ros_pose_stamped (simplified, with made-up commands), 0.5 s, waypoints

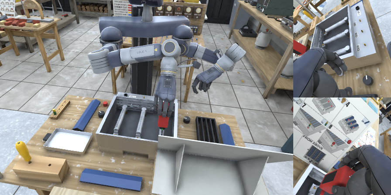R 582 -19 277, -1 0 -100, 94 -34 -1, 36, tips 15 21 124, 21 72 126, 4 72 125, -13 72 122, -28 69 109. L 400 223 223, 0 0 -100, 0 100 0, 35, tips 15 -22 124, 24 -72 125, 6 -72 125, -10 -40 66, -21 -39 59. Base. Camera 1106 -228 761, -77 18 -61, 20 98 4
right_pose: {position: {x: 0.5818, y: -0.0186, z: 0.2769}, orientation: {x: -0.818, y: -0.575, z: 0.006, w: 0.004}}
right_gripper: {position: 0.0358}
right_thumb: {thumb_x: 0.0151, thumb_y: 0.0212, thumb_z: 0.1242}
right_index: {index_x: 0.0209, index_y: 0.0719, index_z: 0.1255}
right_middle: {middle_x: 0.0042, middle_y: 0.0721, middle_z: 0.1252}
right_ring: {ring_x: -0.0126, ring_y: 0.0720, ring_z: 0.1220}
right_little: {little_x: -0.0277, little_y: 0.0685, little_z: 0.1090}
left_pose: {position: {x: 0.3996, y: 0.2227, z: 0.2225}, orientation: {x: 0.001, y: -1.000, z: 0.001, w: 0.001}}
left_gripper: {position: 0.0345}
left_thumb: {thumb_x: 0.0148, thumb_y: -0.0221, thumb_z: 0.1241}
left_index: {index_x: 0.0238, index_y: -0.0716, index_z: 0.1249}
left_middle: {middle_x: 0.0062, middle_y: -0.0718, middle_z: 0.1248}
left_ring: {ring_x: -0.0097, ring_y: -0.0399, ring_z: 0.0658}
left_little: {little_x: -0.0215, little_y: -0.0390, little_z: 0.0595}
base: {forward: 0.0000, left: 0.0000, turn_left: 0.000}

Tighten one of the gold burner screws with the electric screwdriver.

right_pose: {position: {x: 0.5820, y: -0.0184, z: 0.2694}, orientation: {x: -0.818, y: -0.575, z: 0.007, w: 0.003}}
right_gripper: {position: 0.0213}
right_thumb: {thumb_x: 0.0171, thumb_y: 0.0572, thumb_z: 0.1112}
right_index: {index_x: 0.0200, index_y: 0.0502, index_z: 0.1194}
right_middle: {middle_x: 0.0046, middle_y: 0.0610, middle_z: 0.1219}
right_ring: {ring_x: -0.0116, ring_y: 0.0650, ring_z: 0.1200}
right_little: {little_x: -0.0276, little_y: 0.0684, little_z: 0.1090}
left_pose: {position: {x: 0.3991, y: 0.2229, z: 0.2227}, orientation: {x: 0.001, y: -1.000, z: 0.001, w: 0.001}}
left_gripper: {position: 0.0347}
left_thumb: {thumb_x: 0.0149, thumb_y: -0.0227, thumb_z: 0.1241}
left_index: {index_x: 0.0238, index_y: -0.0716, index_z: 0.1248}
left_middle: {middle_x: 0.0061, middle_y: -0.0718, middle_z: 0.1248}
left_ring: {ring_x: -0.0098, ring_y: -0.0398, ring_z: 0.0658}
left_little: {little_x: -0.0211, little_y: -0.0391, little_z: 0.0590}
base: {forward: -0.0003, left: -0.0001, turn_left: 0.000}
